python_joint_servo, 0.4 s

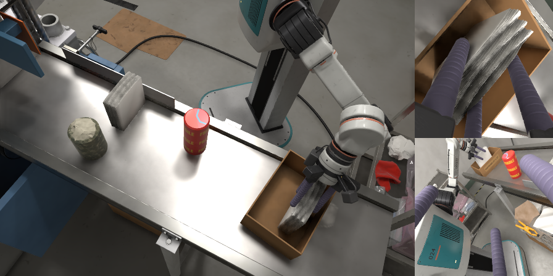R joints 146 61 58 113 25 -66 113, 450 -57 1308, -14 96 -24, 95 20 25, 116. L joints 135 132 92 121 -60 -135 -55, 272 714 1040, 41 29 -87, 90 3 43, 55. Torso joints 679. Camera 635 855 1803, -21 -44 -87, -95 32 7
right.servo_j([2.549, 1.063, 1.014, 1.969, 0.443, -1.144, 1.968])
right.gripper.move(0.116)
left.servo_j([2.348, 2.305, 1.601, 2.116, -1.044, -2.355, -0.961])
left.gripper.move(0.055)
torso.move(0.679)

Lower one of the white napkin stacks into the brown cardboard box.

left.servo_j([2.347, 2.304, 1.600, 2.114, -1.044, -2.355, -0.961])
left.gripper.move(0.081)
